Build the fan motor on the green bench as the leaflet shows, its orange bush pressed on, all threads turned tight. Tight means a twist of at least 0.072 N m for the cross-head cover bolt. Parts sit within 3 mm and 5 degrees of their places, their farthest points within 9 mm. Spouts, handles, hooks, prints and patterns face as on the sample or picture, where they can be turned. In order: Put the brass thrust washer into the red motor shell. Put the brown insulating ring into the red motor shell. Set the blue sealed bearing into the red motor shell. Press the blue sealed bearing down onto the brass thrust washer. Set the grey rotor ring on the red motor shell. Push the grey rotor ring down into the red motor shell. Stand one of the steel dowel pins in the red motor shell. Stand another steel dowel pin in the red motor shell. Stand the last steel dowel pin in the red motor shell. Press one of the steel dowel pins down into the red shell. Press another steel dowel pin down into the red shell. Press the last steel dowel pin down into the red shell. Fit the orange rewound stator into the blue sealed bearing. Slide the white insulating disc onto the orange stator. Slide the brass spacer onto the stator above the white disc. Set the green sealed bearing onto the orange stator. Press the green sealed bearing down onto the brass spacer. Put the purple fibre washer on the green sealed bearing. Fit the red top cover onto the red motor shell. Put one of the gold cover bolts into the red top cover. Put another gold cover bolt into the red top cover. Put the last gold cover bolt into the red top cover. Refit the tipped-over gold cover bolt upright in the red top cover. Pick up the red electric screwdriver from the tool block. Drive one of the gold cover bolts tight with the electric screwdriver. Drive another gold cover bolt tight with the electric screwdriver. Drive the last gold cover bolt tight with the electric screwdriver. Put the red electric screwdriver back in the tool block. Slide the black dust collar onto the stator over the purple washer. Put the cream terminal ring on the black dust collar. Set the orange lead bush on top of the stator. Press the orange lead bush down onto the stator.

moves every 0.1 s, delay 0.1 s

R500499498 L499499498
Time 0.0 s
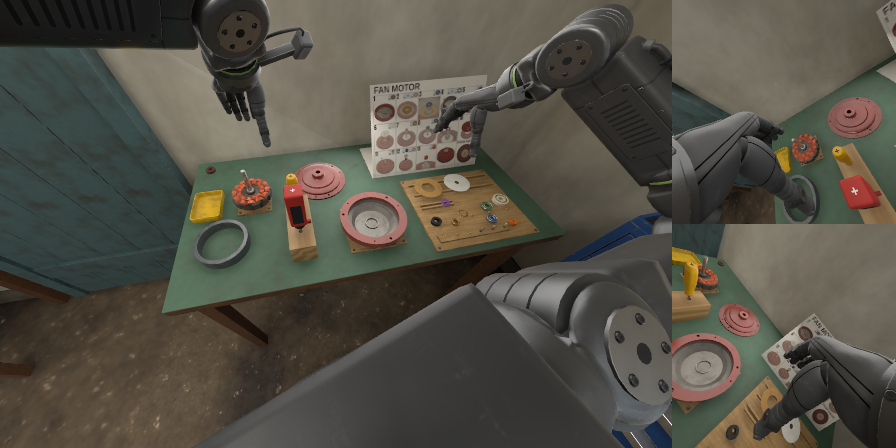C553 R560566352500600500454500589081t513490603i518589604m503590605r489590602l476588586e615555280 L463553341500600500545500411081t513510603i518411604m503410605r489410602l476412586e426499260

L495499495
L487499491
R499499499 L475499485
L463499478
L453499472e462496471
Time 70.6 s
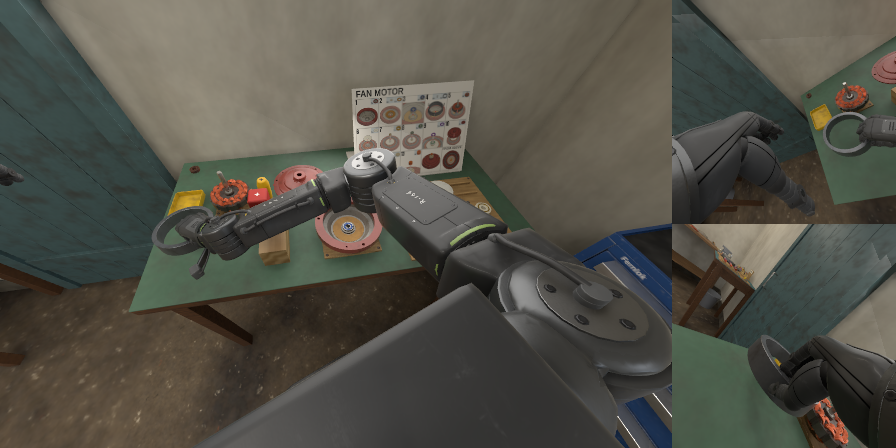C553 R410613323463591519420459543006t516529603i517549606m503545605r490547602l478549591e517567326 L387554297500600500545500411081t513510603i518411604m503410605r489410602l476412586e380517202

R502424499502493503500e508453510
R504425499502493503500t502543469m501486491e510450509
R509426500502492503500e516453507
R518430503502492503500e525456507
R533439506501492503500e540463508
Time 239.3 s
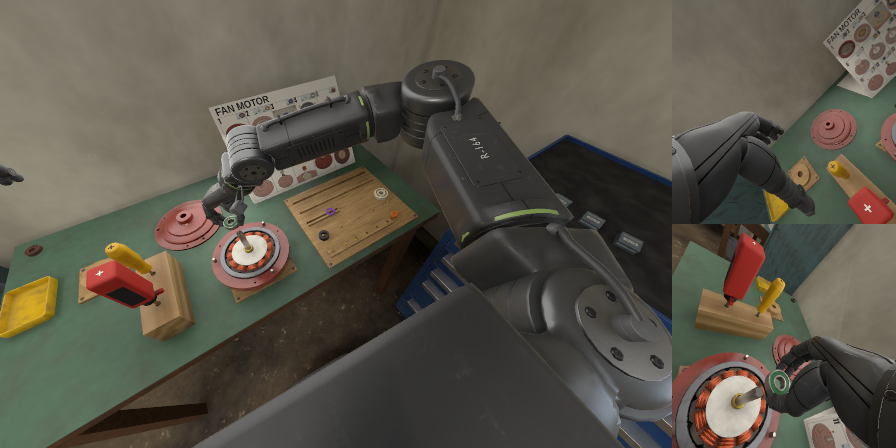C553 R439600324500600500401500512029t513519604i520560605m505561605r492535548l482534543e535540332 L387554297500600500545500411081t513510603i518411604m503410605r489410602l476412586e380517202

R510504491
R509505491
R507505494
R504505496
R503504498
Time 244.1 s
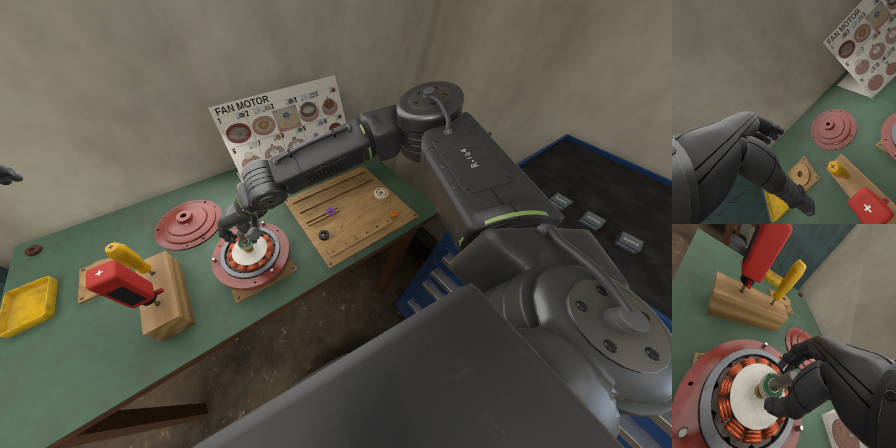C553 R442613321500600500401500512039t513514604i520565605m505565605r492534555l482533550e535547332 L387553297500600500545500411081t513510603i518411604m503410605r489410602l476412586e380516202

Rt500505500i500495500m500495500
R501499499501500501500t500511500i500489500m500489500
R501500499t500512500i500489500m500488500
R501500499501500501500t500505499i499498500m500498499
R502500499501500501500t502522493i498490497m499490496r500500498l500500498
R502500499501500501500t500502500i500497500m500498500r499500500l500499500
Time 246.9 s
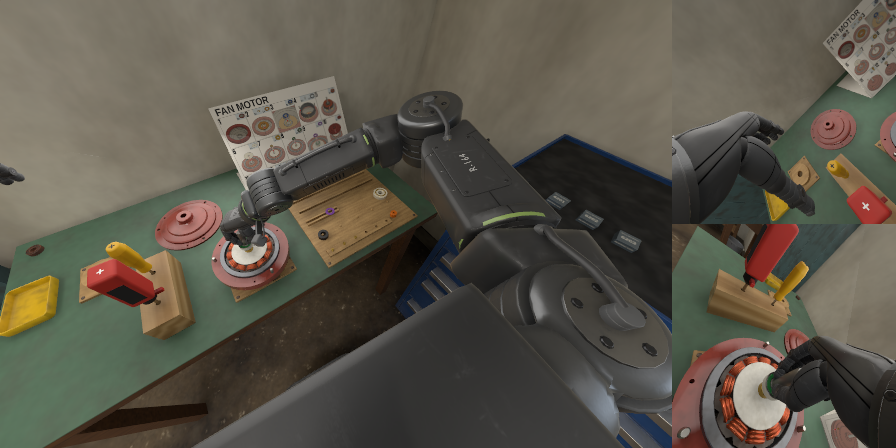C553 R441615321495600504401495512006t512531602i519548603m505551603r492536547l482535543e536551334 L386553298500600500545500411081t513510603i518411604m503410605r489410602l476412586e379517204

R502521502
R502521502
R502521502t502513496i500497499m500494499
Rt502514495i500496498
Rt503515495i499495499m500493498
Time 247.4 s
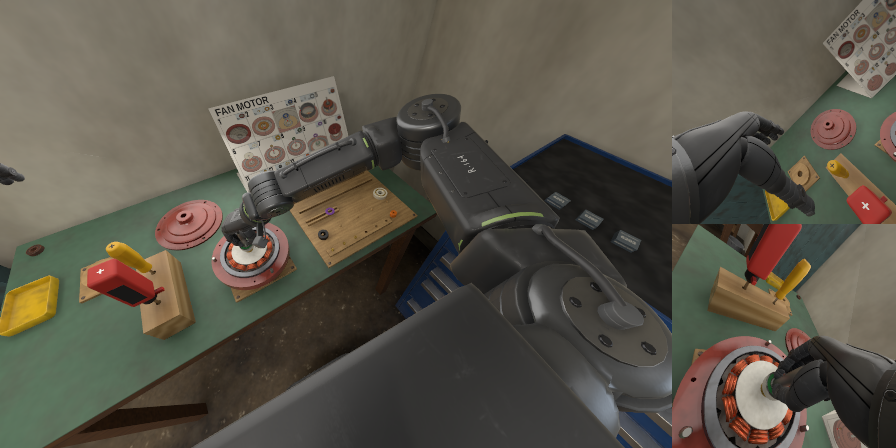C553 R441617321496600504401495512006t512531602i519548603m505551603r492536547l482535543e536552334 L386553298500600500545500411081t513510603i518411604m503410605r489410602l476412586e379517204

Rt503516494
Rt503517494i499495499m500492498
Rt503516494m500493498
Rt502512496i499497499m500495498
R502510501t500504499i500499500m500498500
R502506500t500499500i500501500m500501500
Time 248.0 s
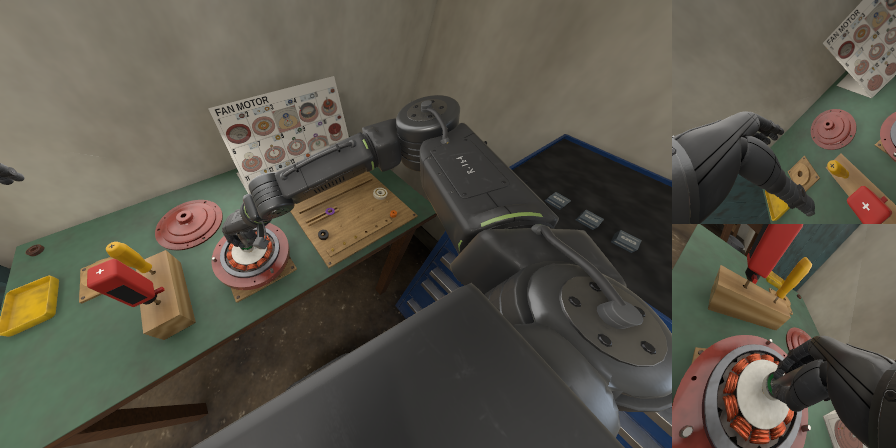C553 R442618321496600504401495512006t512531602i519547603m505551603r492536547l482535543e536552334 L386553298500600500545500411081t513510603i518411604m503410605r489410602l476412586e379517204

R501502500t500498500i500501500m500501500
R501498499t500498500i500502500m500502500
R502493499t500497501i500503501m500503501e498492500
R502487499t500493501i500508501m500507501r500499501l500499501
R502480499t500491501i500511501m500508501r500500503
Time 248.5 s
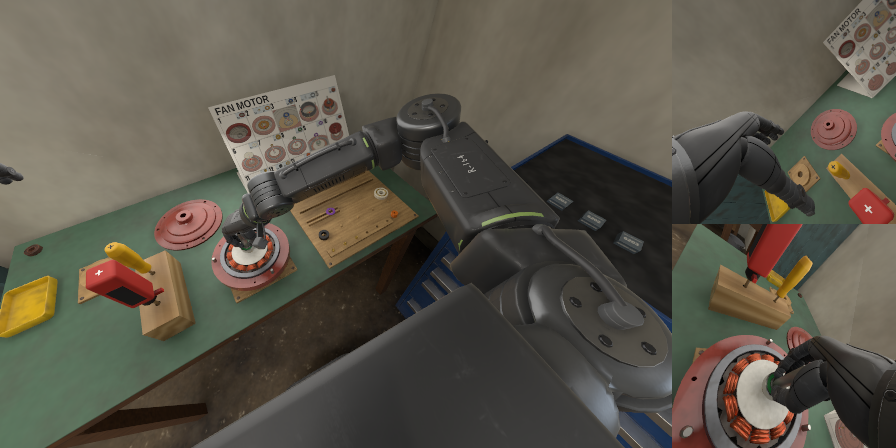C553 R442617320497600503401497512012t512528603i520550604m505553603r492536547l482535543e537550332 L387553297500600500545500411081t513510603i518411604m503410605r489410602l476412586e380516202

R502475499t500492501i500510501m500505501r500498505l500498504
R501470499i500505501r500499503l500499503
R501467500m501501501r500498503l501499505
R501469499r500499503
R501473499t501499501l501500503
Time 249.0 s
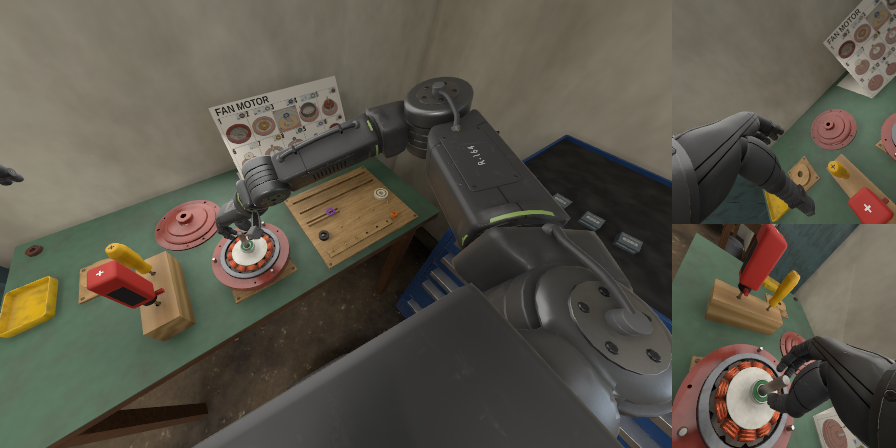C553 R442604320497600503401496512029t512519604i520560605m505560605r492534553l482533548e538543332 L387554297500600500545500411081t513510603i518411604m503410605r489410602l476412586e380517202

R501483499
R501491499r500500502l500500501
Ri500501500
hold
hold
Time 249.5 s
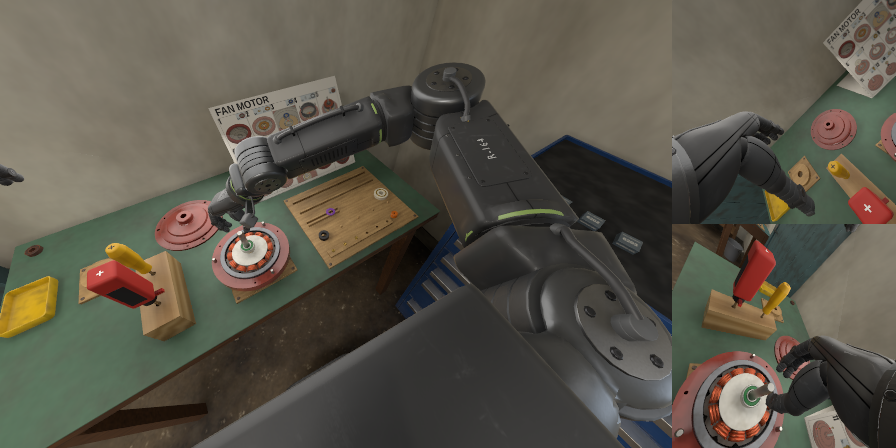C553 R442600320497600503401497512030t513518605i520561605m506560605r492533556l482533550e539541332 L387554297500600500545500411081t513510603i518411604m503410605r489410602l476412586e380517202

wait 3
Rt500499500i500501501
Rt500493501i499508502m499493497
Rt500483501i497518501m498479481
Rt500476499i496524499m499478468
Rt500478497i495520497m498486467
Rm500494478
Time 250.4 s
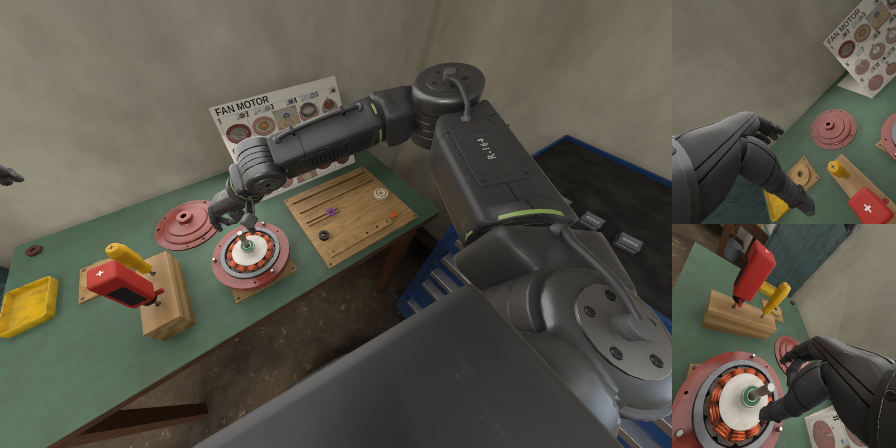C553 R442600320497600503401497512053t513496605i517585606m504538575r492533556l482533550e539541332 L387554297500600500545500411081t513510603i518411604m503410605r489410602l476412586e380517202

Ri497504498m501499488
Ri498501499m501499494
Rt500499500
hold
R505501502500502500500t500508500i499495500
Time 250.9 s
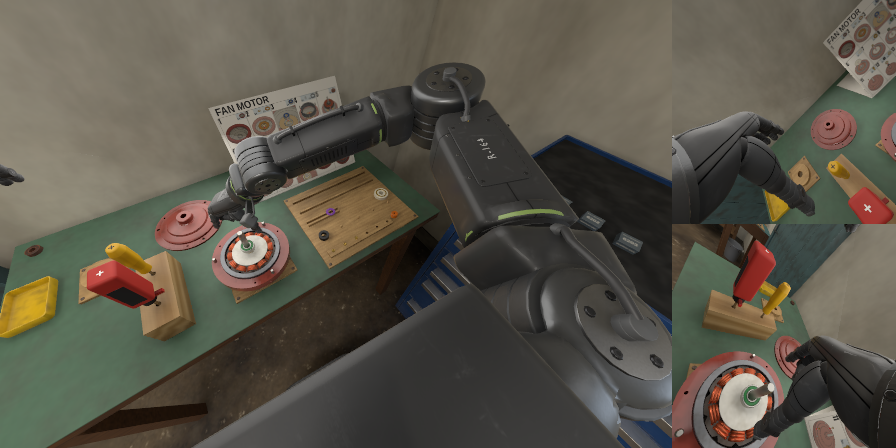C553 R442600320497600503401497512059t513489603i513585605m505536563r492533556l482533550e539541332 L387554297500600500545500411081t513510603i518411604m503410605r489410602l476412586e380517202

R511505507500505500500t500514496i500489493
R519510514500509500500t500516490i500490491e517503501
R528515522500513500500t500513487i500493488
R536519528499517500500t501510491i501493490
R543523533499520500500t500504499i500497499m500500499r500500499
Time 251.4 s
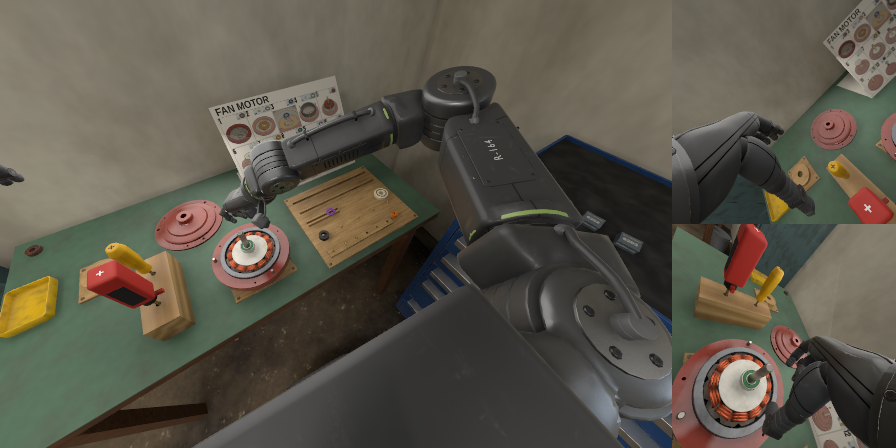C553 R450605327497600503403497525032t513509592i513571595m505536563r492533556l482533550e546543332 L387554297500600500545500411081t513510603i518411604m503410605r489410602l476412586e380517202

R546525535499522500500t501514498i502485496m500500498r500500498l500500498
R548526537499523500500t500501499i500498498m500501500r499500500l500499500e538515495
R548527537499523499500t500500498i500501497r500500501l500500501
R548526537499523499500i500504499m500500501l500500501
R548526537499523499500i500501500 L501499499
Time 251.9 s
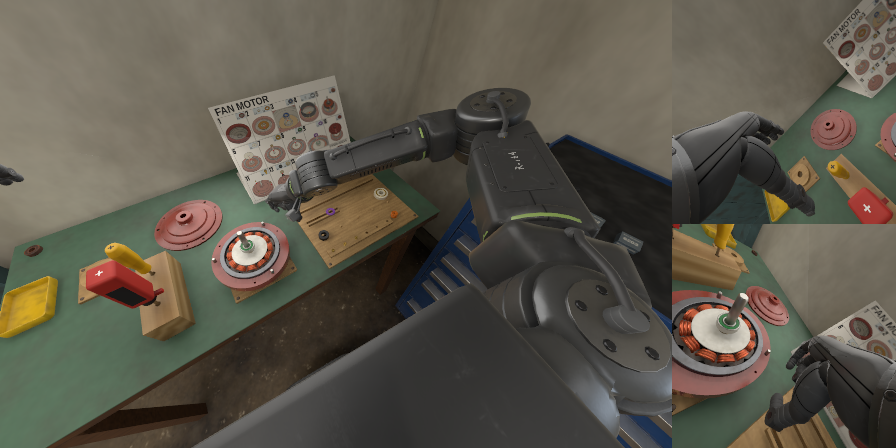C553 R469615342499600502416498555026t513514591i513566592m505537562r492533556l482533550e562550330 L387553297500600500545500411081t513510603i518411604m503410605r489410602l476412586e380517202

R548526538499523499500
R547526536499523499500e525512491
R544526534499521499500e520510492
R539524530500519500500e516509493
R533523525500516500500
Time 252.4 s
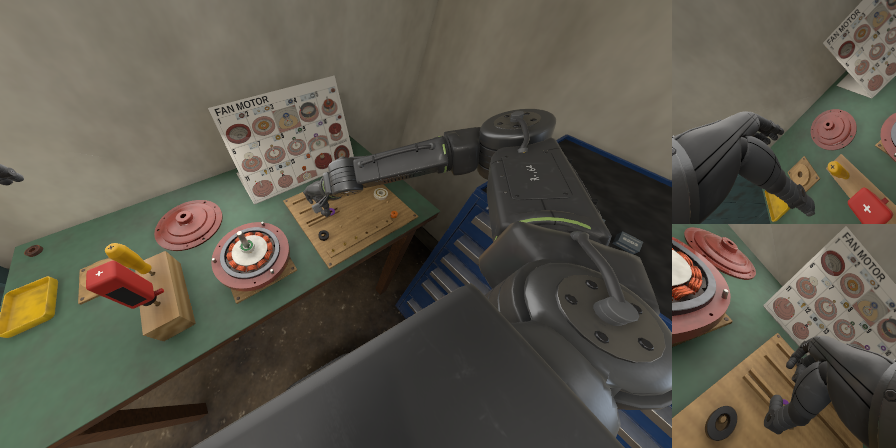C553 R489627358499600500439500579026t513513591i513566592m505536563r492533556l482533550e572555327 L387553297500600500545500411081t513510603i518411604m503410605r489410602l476412586e380517202

R525520519500512500500
R518518513
R511514507
hold
R502503501
